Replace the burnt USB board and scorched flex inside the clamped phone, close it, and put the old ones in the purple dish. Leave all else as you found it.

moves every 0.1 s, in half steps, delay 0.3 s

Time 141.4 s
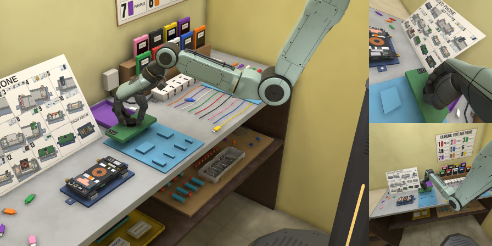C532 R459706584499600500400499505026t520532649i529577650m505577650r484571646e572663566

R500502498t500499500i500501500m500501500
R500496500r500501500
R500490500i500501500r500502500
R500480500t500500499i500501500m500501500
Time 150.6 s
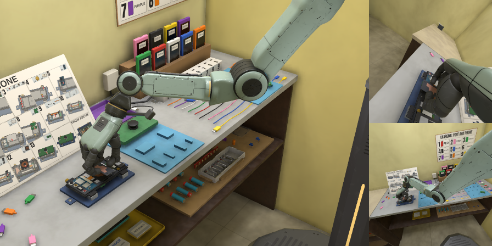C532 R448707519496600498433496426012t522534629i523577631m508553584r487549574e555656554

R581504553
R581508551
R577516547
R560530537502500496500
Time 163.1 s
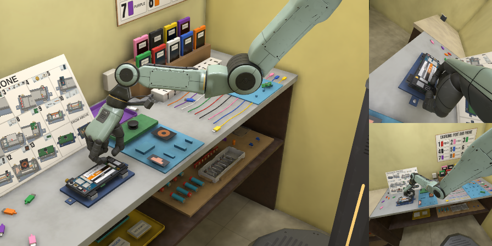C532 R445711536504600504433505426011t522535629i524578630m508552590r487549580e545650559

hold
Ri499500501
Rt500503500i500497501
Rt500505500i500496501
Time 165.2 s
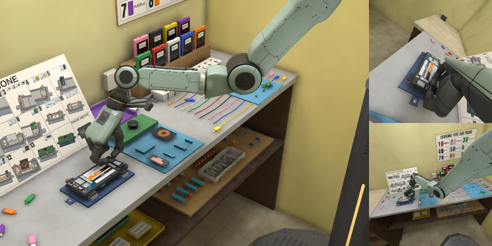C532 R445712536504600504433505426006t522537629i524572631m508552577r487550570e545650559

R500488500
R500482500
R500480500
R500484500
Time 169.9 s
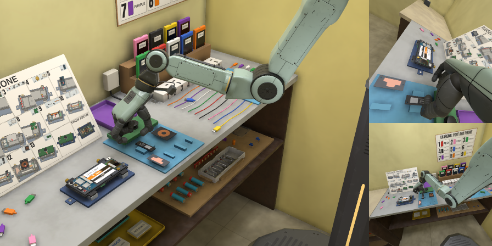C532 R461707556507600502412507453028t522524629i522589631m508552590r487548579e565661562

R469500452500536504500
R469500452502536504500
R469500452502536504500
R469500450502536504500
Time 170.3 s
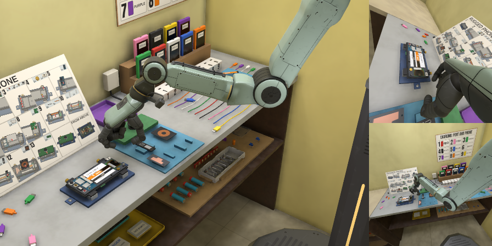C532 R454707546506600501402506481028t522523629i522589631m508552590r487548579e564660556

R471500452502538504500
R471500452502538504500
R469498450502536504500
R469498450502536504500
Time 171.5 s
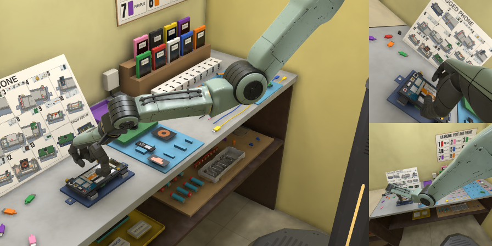C532 R434708515499600502422498562028t522523629i522589631m508552590r487548579e539640531

hold
hold
R500504502500500502500
R498510502
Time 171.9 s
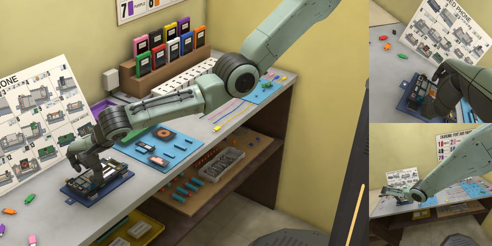C532 R432710512499600502427498568028t522523629i522589631m508552590r487548579e536636528

R500512502
R500510502
R500510500
R500508500
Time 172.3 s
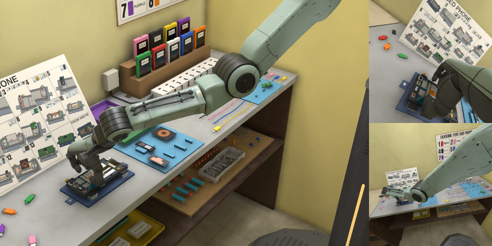C532 R432711513498600502427497568028t522523629i522589631m508552590r487548579e536636528

R500504500
hold
hold
Rt500499500i500496500
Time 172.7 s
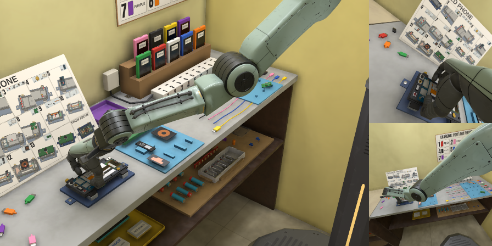C532 R432713513498600502427497568028t522523629i522589631m508552590r487548579e535635528

Ri500495500
Ri500495500
Ri501495500
Ri501495500
Rt500503500i500498499m500500499
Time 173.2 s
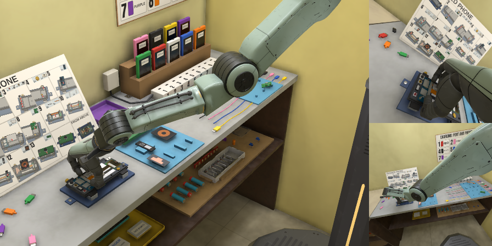C532 R432713513498600502427497568027t522522629i522585631m508552590r487548579e535635528

Rt500504499i500497498m500500497r500501498
Rt500505499i500496498r500500497
Rm500500497r500500497
Ri501494498m500500497r500500497
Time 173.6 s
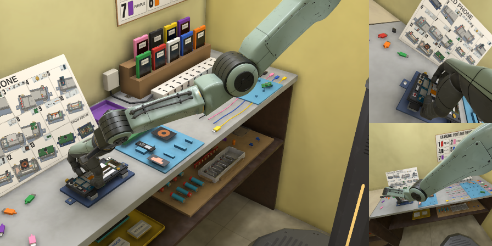C532 R432713513498600502427497568025t522524629i522584631m508552589r487548579e535635528

Ri501493498m500500497r500501497
Rt500504498m500500497
R500500500
R500496500t501505498i502491497m500501497r500501498
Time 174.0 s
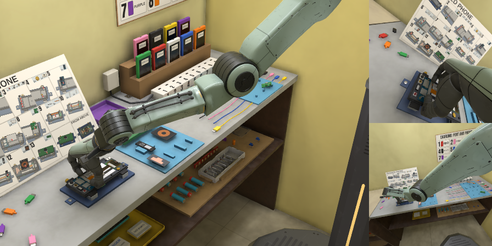C532 R432713513498600502427497568025t522525629i522585631m508552585r487549575e535635528

R498492502
R498488500t500507497i501490496m500501498r500501498
R498484500
R498480500500500502500t500510496i502488495m500500498r500500498
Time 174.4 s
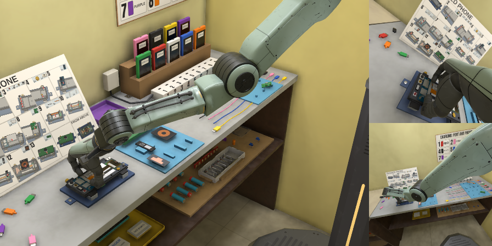C532 R433713513498600502426498568025t522525630i523584631m508553581r487550572e536636528

R502486500
R502486500t501511496i502486495m500500497r500500498
R500488500
Rt501512496i502486495r500501498
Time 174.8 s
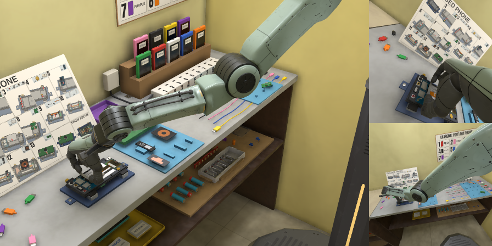C532 R432709513497600502427497568025t522525630i523585631m508553579r487550570e537637528

hold
hold
R512498514t500510496i502488495m500501499
R526496530t500509496i502489496
R543498545498500498500t500508497i501490497
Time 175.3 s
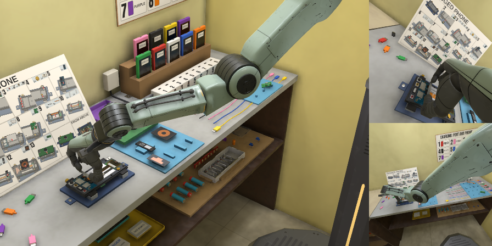C532 R432708513498600502427497568025t522525630i522584631m508554577r487551568e537637528

R553498555t500507497i501491497
R561500563t500506497
R567502571500500498500
R569502573498500496500
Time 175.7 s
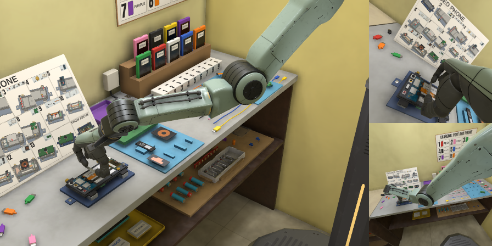C532 R439707520498600501427498568025t522525630i522585632m508554576r487551568e547648535

R571502575
R571502575500498496500t500505498i502491497
R571502575
R571500575500500498500
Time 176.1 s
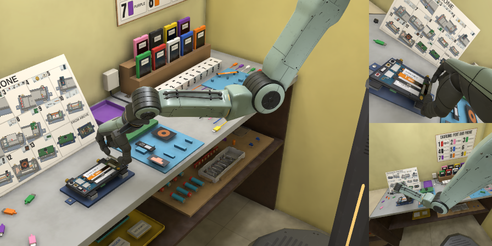C532 R454707536499600500426500568025t522525629i522585632m508554576r487551568e564659545

R571502575498500496500i501492497
R571508575
R567516571
R551536553500500498500
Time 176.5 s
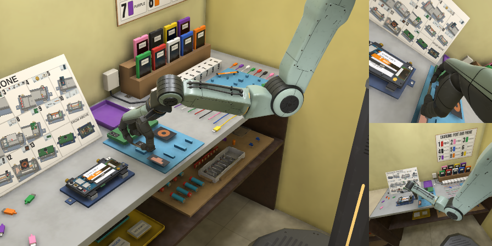C532 R470707552500600499426501567025t522525630i523585632m508554576r487551568e580665553

R530552534
R514550516500500498500
R504538504t500504498i501493497
R500520500t500502499i500497499
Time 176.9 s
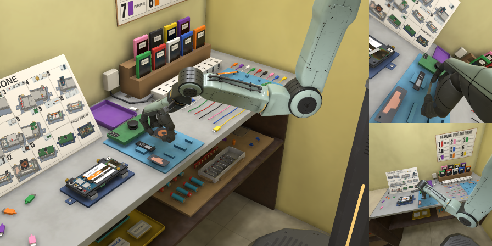C532 R483713566502600498426503567025t522525630i523585632m508554576r487551568e593668557

Rt500499500i500501500
hold
Rt500498500i500502501
hold
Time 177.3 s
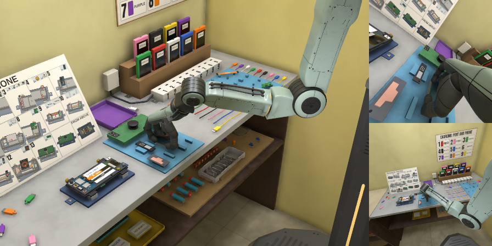C532 R484719567502600498425503567025t522525630i523585631m508554576r487551568e594668557

Rt500497500i500504501
Ri499506501
Rt500499500i499507501
Ri499507501
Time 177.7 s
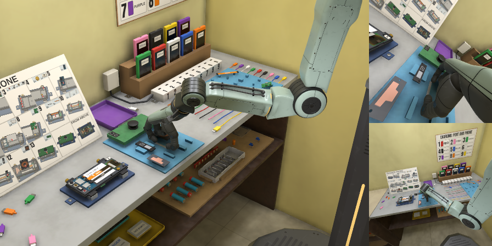C532 R484719567502600498425503567027t522523629i523585631m508554576r487551568e594668557

hold
R500500500i499505501
R498496500
R498488500i499503502
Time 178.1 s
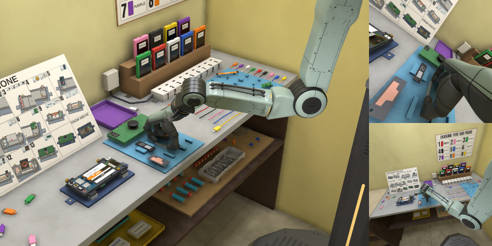C532 R484719567502600498425503567031t522522629i523588631m508554576r487551568e594668557

R500478500i500501501m500500501r500500501
R500480500i500498499m500499506r500498505
Rt500501499i500497498m500500507r500499506
Ri500497498m500500507r500499507
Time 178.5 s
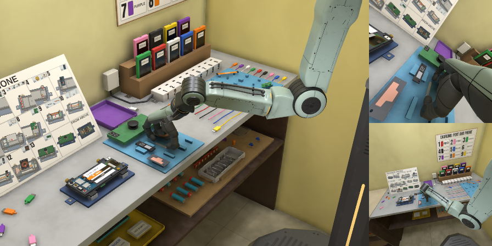C532 R484718567503600498426503567033t522522629i522593632m508554576r487551568e594668557

Rm500499506r500499506
R500498500i500498500m500498506r500498506
R500486500t501504500i501495500
R496470496t501507500
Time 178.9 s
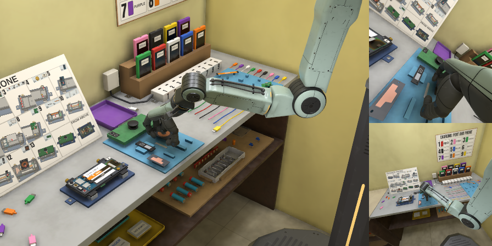C532 R484715567503600498426503567030t522523629i522590630m508554584r487550575e593668557

R482464480502502502500t501504500i501495500
R463468460t500503500i500495500
R447478445502500500500t500502500i500495500
R437490435502500502500t500502500i500497500
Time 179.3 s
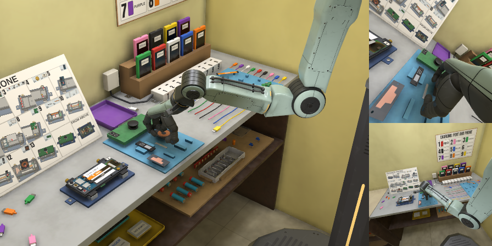C532 R483711566502600498426503567022t522527629i523586630m508552589r487548580e591668557

R435498431502502502500t500503500
R435500431t500501499i500497499r500500499
R435498431500500502500t500499500i500500501
R435498431500500504500t500499500i500499500
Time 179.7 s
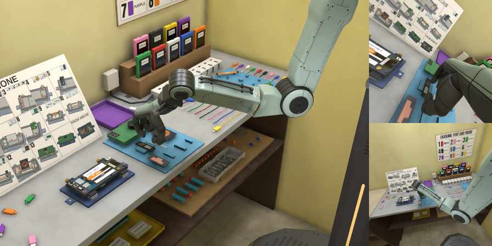C532 R471707553501600500426501568017t522530629i523581630m508552589r487548580e577665552

R439500437502502504500t500501500i500501500
R445504443t500502500r500500501
R459508457500500502500i500501500
R476512474
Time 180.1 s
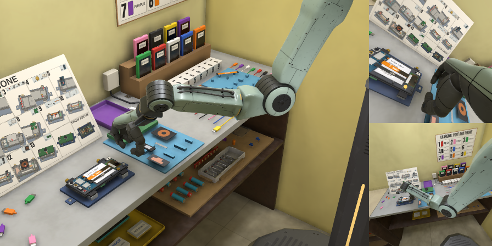C532 R456707538500600501427499568016t522530628i523580631m508552589r487548579e562658544

R490510488
hold
hold
hold
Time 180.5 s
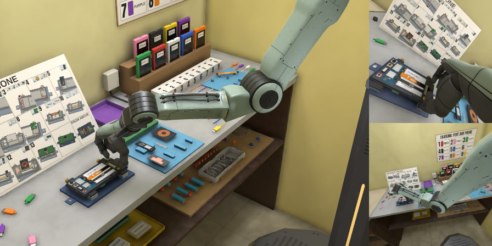C532 R448709530499600502428498569015t522532628i523580630m508552589r487548580e555654540

R500506502500500502500
R500510502
R500512502
R500512500
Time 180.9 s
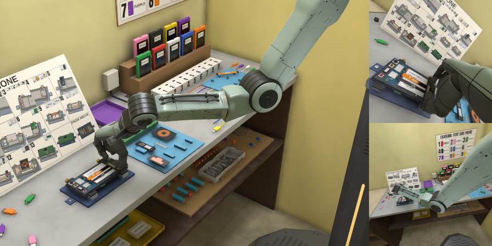C532 R448710530498600502427498569015t522532628i523580630m508552589r487548580e555654540

R500510500
R500508500
hold
hold
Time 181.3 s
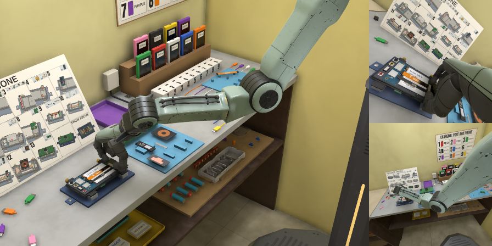C532 R448712530498600502427497569015t522532628i523580630m508552589r487548580e555654540

Rt500501500i500498500
Rt500505500i501495500
Rt500500501
Rt500499500i501495500
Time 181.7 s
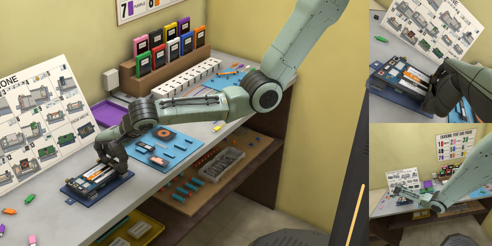C532 R448713530498600502427497569015t522532628i523580630m508552589r487548580e555654540

Rt500501499i500499499
Rt500506498i500495498m500500498r500501497
Rt501511496i501492496m500500496r500500496
Rt501511496i502490496
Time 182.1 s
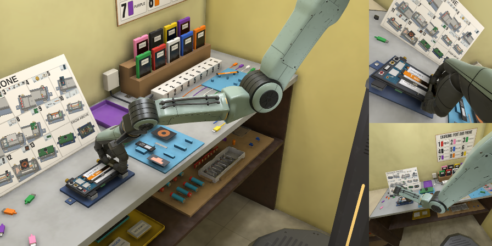C532 R448713530498600502427497569013t522532629i524576631m508552589r487548580e555654540

Rt501512496i502488495m500500496r500500496
Rm500500496
Rm500500496r500500497
Rm500500496r500501497
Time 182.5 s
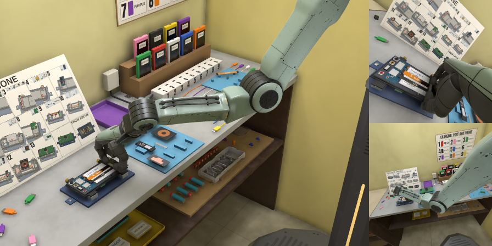C532 R448713530498600502427497569012t523534629i524577631m508552585r487548576e555654540

hold
R500498500m500500496r500501497
R500496500
R500492500m500501498r500501497
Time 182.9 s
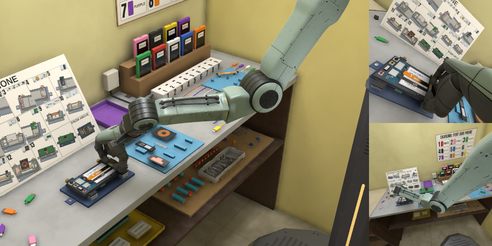C532 R448713530498600502427497569012t523534629i523577631m508552580r487549572e555654540

R500490500
R500488500t500512494m500502499r500501498
R500486500
R500484500
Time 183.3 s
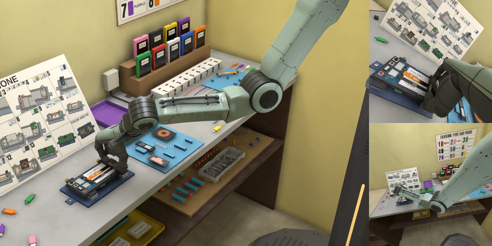C532 R448712530498600502427497569012t523533630i523576631m508553577r487550569e556654540

R500484500
R500490500
hold
hold
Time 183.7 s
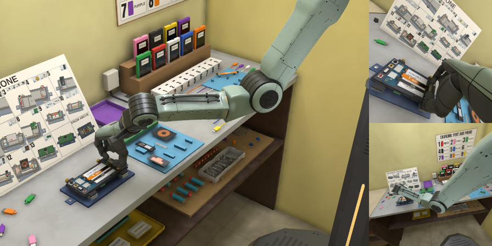C532 R448708530498600502427497569013t522534629i523577631m508554576r487551567e556654540

R514498508t500510496i502490495r500501500
R532496516t501509496i502491495
R550498525t500508496i501492496
R564498533t500507497
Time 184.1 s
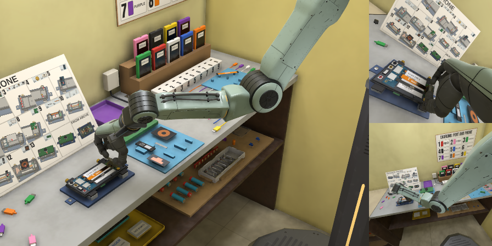C532 R448708530498600502427497569013t522534629i523577631m508554576r487551567e557655541

R577500539i501493497
R583500541t500506497
R585502541500498500500
R585502543
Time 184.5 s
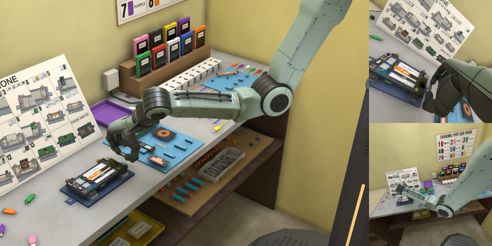C532 R461707536497600502427497569013t522534629i523577631m508554576r487552567e571662546

R585502545500500498500i501494497
R585504543
R583512541
R576524537
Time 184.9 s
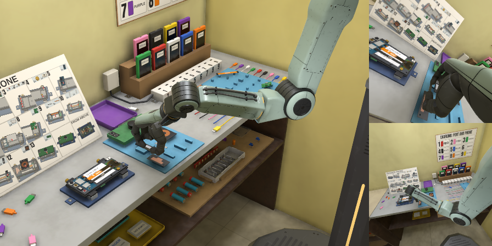C532 R480707546497600501427497568013t522534629i523577631m508554576r487552567e590667553

R552540525
R526552514
R510546506
R502532502500500500500t500504498i501495498
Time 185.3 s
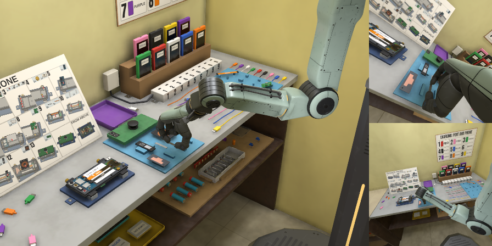C532 R497711554497600501427497568013t522534629i523577631m508554576r487552567e607669558

R500514500t500501499i500498499
Rt500499500i500501500
hold
Rt500498500i500501500
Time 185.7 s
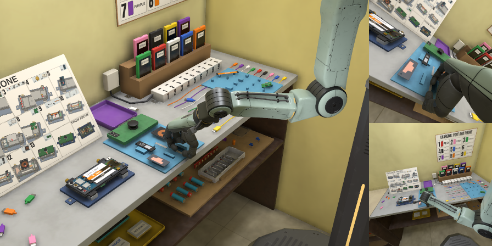C532 R499719555498600501427498568013t522534629i523577631m508554576r487552567e609668559

Rt500498500i500502500
Rt500496500i499504500
Ri499505500
hold
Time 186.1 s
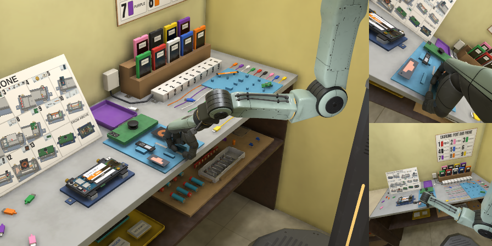C532 R499719555497600501427497568014t522533629i523577631m508554576r487552567e609668559

Ri499503500
Rt500501500i500502501
R500498500
R500494500i500499500m500498514r500497512
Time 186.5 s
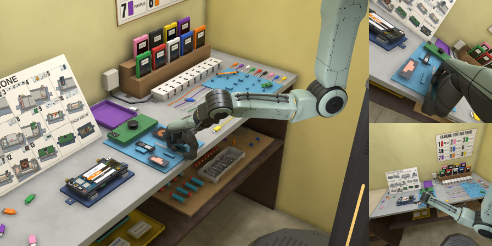C532 R499719555497600501427497568020t522529629i523582630m508554576r487552567e609668559

R500484500t500501500m500498513
R500476500
R500484500m500501503
R500494500m500500501
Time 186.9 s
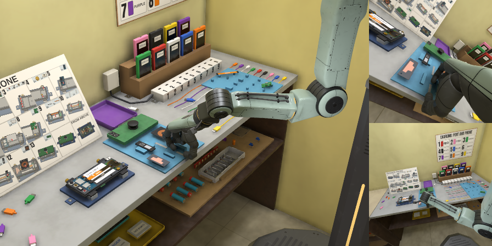C532 R499718555497600501427497568018t522530629i523582631m508552587r487549577e609668559

hold
hold
R496482500498500498500t500501500i500498500
R490464496t500505500i501495500
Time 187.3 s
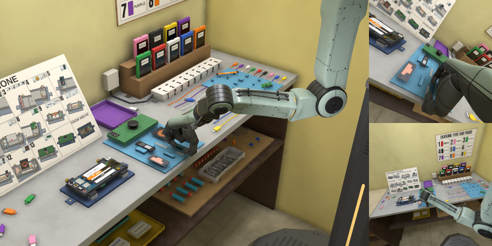C532 R499715555497600501427497568017t522531629i523582631m508552589r487549579e609668559

R464462484498498496500i501495500
R436470471496498494500i501495500
R415482461496500494500i500495500
R407494457496500494500t500501500i500496500
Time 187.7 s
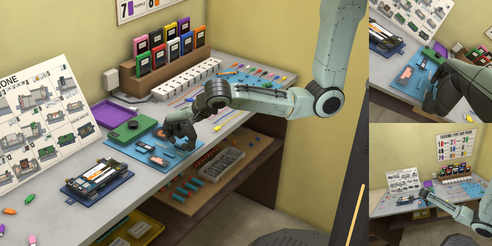C532 R496710554499600500426500568012t522534629i524578631m508552589r487549579e603669558

R405498455496498496500t500502500
R405498455496498496500t500503500
R407498457496500496500t500504500
R407498457496500498500t500501499i500497499
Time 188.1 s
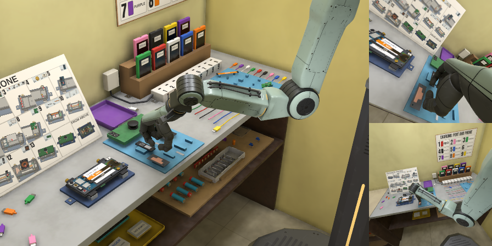C532 R476707544504600496426505567007t522537629i524573631m508552589r487549579e581666551

R413502459496498498500t501506496i502492496m500500497r500500498
R422504463496498498500t500501500i500499500m500500501r500500501
R446510475i500503501m500500501
R468514484498500500500
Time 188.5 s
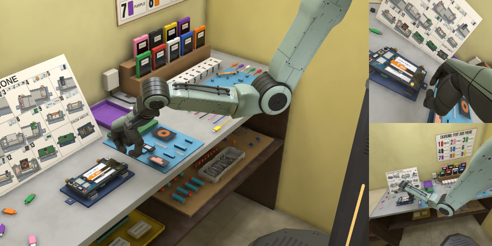C532 R456708535508600494426510567001t522540628i524570629m508552589r487549579e559657545

R486512494
hold
hold
hold
